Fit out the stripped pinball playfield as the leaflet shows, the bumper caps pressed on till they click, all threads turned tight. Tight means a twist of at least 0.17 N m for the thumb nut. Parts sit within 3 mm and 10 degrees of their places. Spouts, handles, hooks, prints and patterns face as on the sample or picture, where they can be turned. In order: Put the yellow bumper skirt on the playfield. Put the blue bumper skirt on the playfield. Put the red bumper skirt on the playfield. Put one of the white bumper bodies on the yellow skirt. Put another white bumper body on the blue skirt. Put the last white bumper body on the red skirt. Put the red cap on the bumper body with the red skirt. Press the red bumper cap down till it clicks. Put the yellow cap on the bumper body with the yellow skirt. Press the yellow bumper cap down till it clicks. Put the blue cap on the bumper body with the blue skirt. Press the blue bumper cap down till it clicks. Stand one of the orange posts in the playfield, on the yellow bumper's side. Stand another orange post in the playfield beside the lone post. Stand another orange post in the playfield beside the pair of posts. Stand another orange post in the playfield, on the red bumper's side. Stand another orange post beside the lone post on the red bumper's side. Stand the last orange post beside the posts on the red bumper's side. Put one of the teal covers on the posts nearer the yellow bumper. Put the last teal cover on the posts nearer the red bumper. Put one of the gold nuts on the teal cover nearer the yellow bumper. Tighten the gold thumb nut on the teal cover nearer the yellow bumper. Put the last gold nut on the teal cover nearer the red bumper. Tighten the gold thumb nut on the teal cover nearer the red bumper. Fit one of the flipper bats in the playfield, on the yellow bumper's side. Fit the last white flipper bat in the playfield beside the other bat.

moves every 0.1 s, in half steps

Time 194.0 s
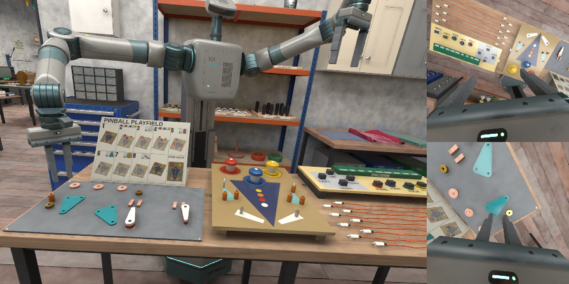C518 R381591408501600500434501425028e354481477 L620482460500600500413500451128e641436540

R415552501
R439560502
R465558503
R482548502
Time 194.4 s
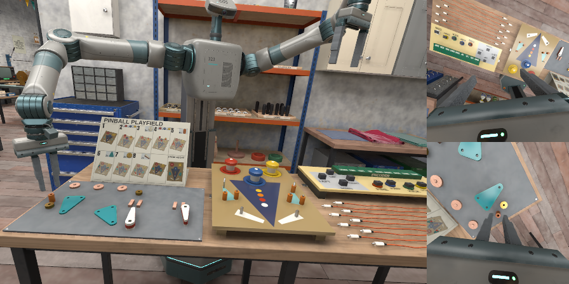C518 R371600407501600500434501425028e355482475 L620482460500600500413500451128e641436540

R494530503
R499516501
R500506503
hold
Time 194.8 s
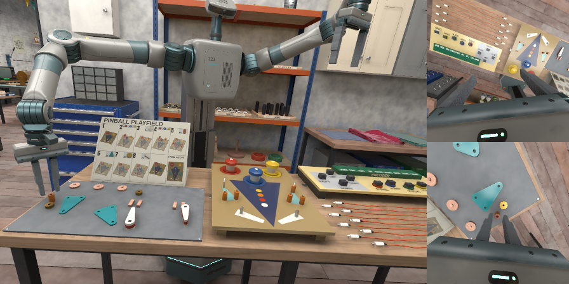C518 R370603407500600500434500425028e356483474 L621482460500600500413500451128e641436540

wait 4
R503496503
hold
R503496503
hold
hold
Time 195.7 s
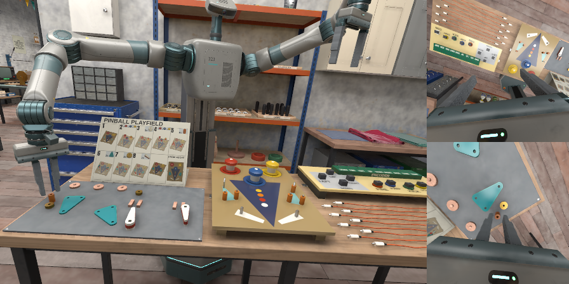C518 R371603407500600500434500425028e356483474 L621482460500600500413500451128e641436540

R502510504
R502522504500502500500
R502532504
R503532503
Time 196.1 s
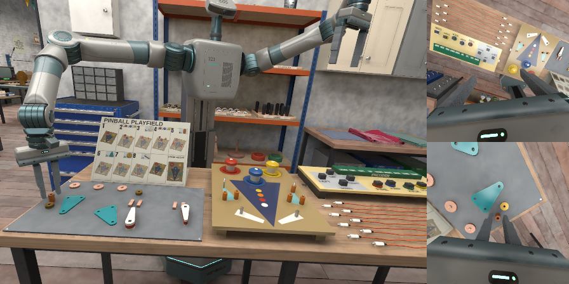C518 R371607408500600500434500425028e357484472 L621482460500600500413500451128e641436540

R500524503
R500516503
hold
hold
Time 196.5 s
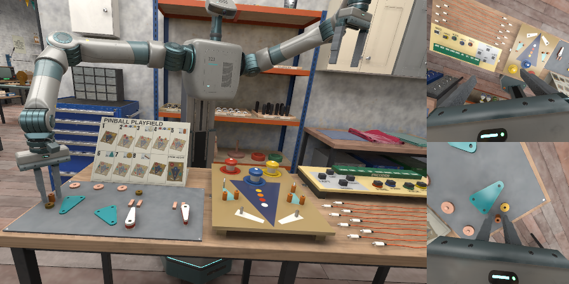C518 R371610408500600500434500425028e358486471 L620482460500600500413500451128e641436540

hold
hold
R501498501500500500471
hold
hold
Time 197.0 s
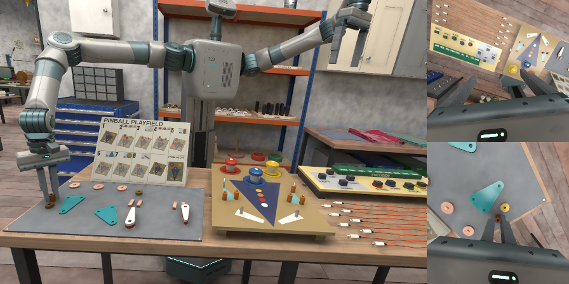C518 R371610408500600500434500425015e358486470 L621482460500600500413500451128e641436540

hold
R500486503
R500468503
R504442504
R514416505
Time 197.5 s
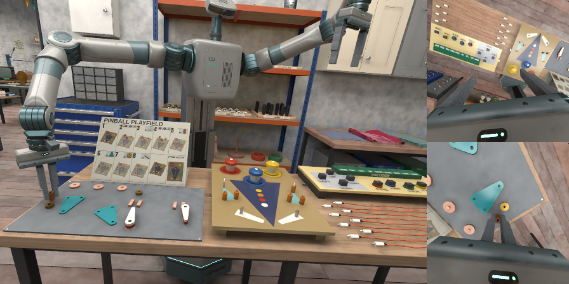C518 R371608408500600500434500425015e357484472 L620482460500600500413500451128e641436540

R531400507
R550396510
R571404513
R592418518
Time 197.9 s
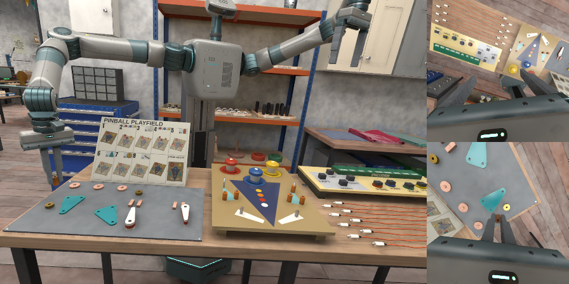C518 R376593408500600500434500425015e354480478 L620482460500600500413500451128e641436540

R611434520
R626450522
R634466524
R641480526
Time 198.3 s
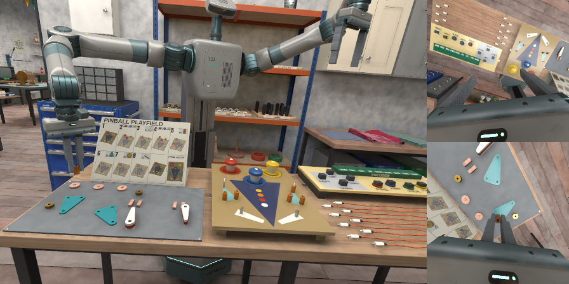C518 R395583412500600500434500425015e354479477 L621482460500600500413500451128e641436540

R647488525
R649494527
R651496526
R650498528
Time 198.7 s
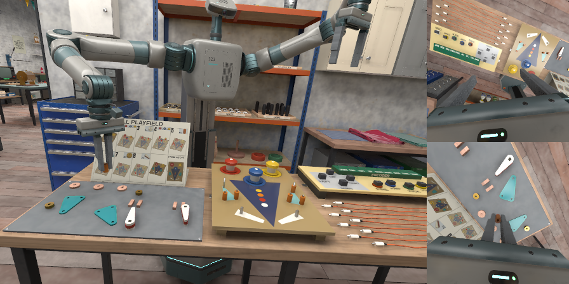C518 R418582415500600500434500425015e359484469 L621482460500600500413500451128e641436540

R650498528e560540416
R651498526e569538412
R651496526e578536408
R651496526e589534405
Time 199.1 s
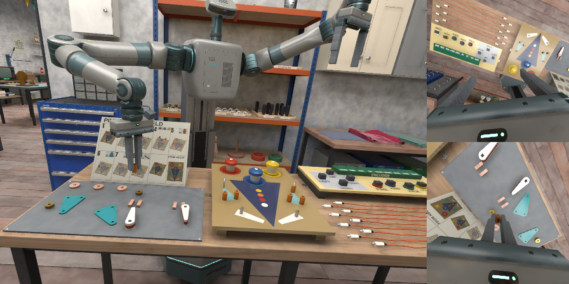C518 R441582419500600500434500425015e368490456 L620482460500600500413500451128e641436540

R650498528
R649496527
R649498527
R650496528
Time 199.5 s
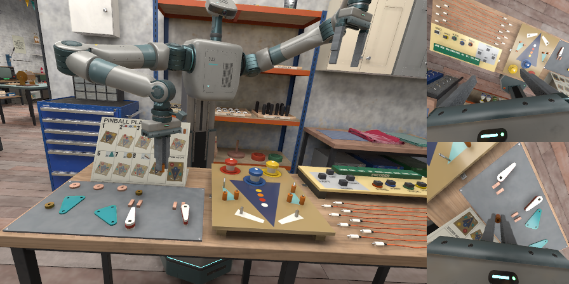C518 R464582423500600500434500425015e383495442 L621482460500600500413500451128e641436540

R650498528
R651498526
R649498527e640530432
R646498527
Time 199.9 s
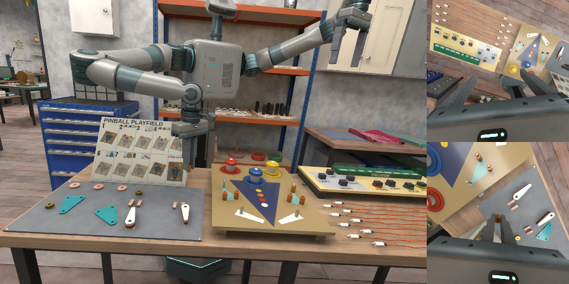C518 R487582427500600501434500425015e403501431 L621482460500600500413500451128e641436540

R639500526
R631502525499500499500
R620504520
R607508519
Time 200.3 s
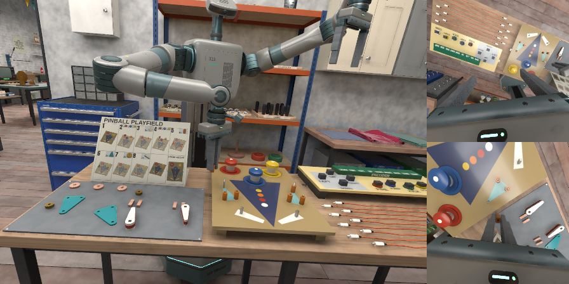C518 R505582430500600500434500425015e424505424 L621482460500600500413500451128e641436540

R583514516
R552522512
R525522509
R507518504
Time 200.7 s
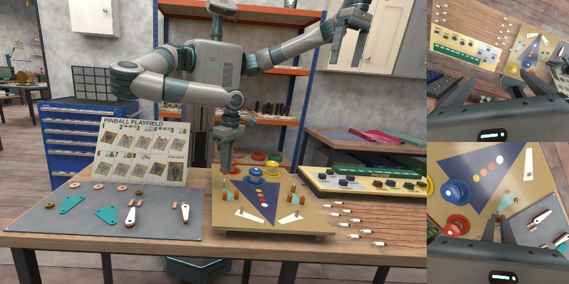C518 R518585432500600500434500425015e434508423 L621482460500600500413500451128e641436540

hold
hold
hold
hold
hold
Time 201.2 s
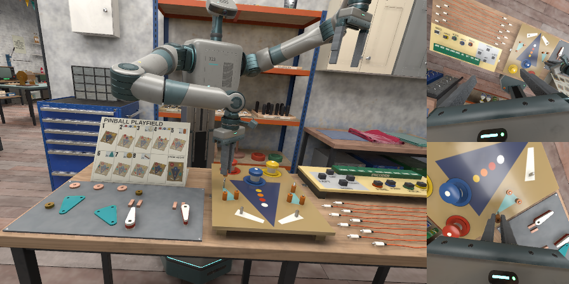C518 R519587432500600500434500425015e434509423 L621482460500600500413500451128e641436540

hold
hold
R496498502
hold
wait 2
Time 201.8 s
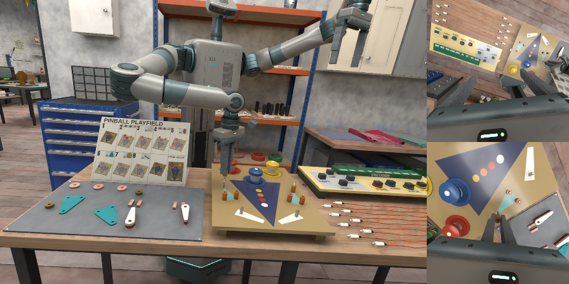C518 R518587432500600500434500425015e434509423 L621482460500600500413500451128e641436540

hold
R500506503499500501500
R500512503
R500518503
R500520500
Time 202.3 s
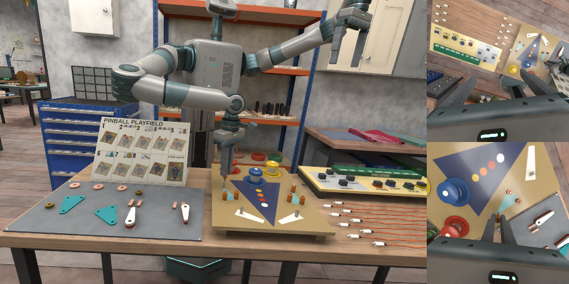C518 R518589432500600500434499425015e435510423 L621482460500600500413500451128e641436540

R500528500
R499536501e509512502
R499544501e507518504
R499546501
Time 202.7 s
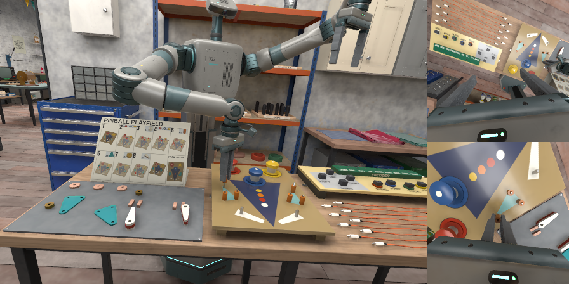C518 R518595432499600500434499425015e435512424 L621482460500600500413500451128e641436540

R500542503
R499532501
R500520503
hold
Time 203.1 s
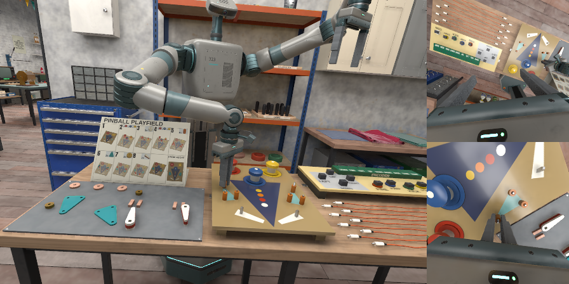C518 R518599432500600499434499425015e436515424 L621482460500600500413500451128e641436540

hold
R499500501
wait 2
R499500501500500500513
hold
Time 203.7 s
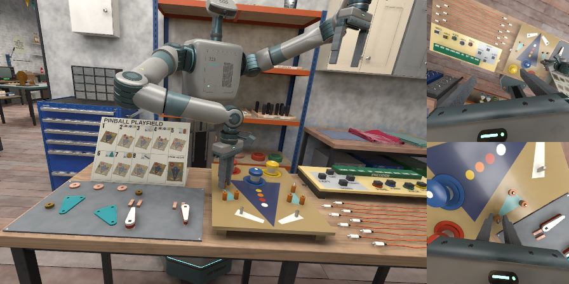C518 R518600432500600500434499425028e436515425 L621482460500600500413500451128e641436540

hold
hold
R499486501
R499466501
R491444498
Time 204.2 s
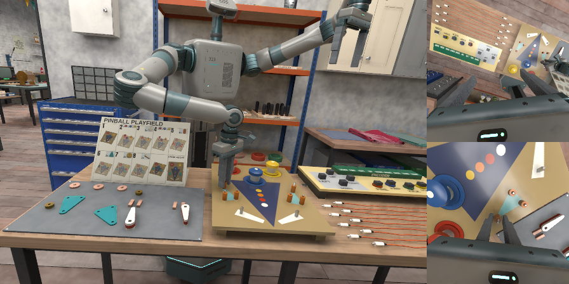C518 R518600432500600500434499425028e435515424 L621482460500600500413500451128e641436540

R476426494500502500500
R448426486500506500500
R414440473500510500500
R385464466500514500500
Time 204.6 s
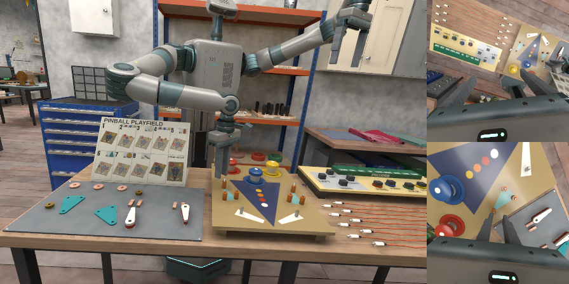C518 R514589431500600499432499426028e428509424 L621482460500600500413500451128e641436540

R366480460501516501500e377464529
R358490457501516501500
R355496455500516500500
R353498453500516500500
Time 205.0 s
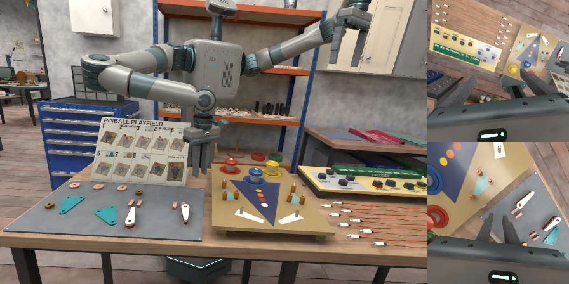C518 R491586423500600500426500433028e408503429 L621482460500600500413500451128e641436540

R353498453500518500500
R352498455500518500500
R352498455500518500500
R352498455500516500500
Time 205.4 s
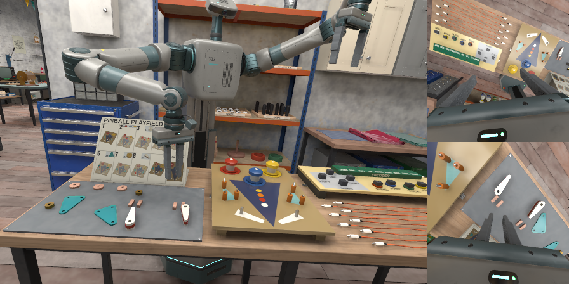C518 R472586416500600500421500439028e389499439 L621482460500600500413500451128e641436540

R353498453500516500500
R355500455500516500500
R359502456499516501500
R365508459499516501500
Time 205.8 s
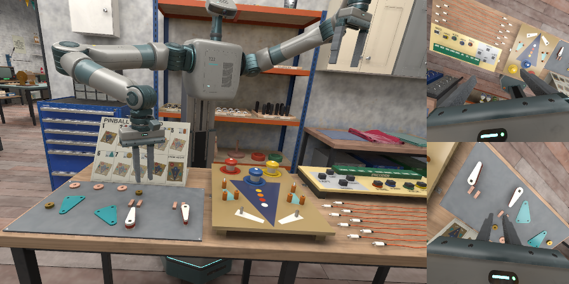C518 R446587408500600500415501447028e376494449 L620482460500600500413500451128e641436540

R372516462499514501500
R384528465499514501500
R398540470500512500500
R420554476500512500500
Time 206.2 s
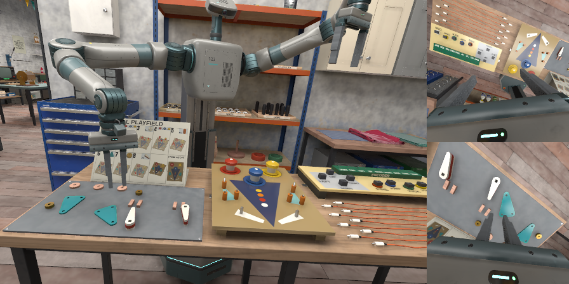C518 R430590402500600500412500453028e369492455 L620482460500600500413500451128e641436540

R444562484499510501500e504506496
R464562492499508501500
R483552495
R493536499
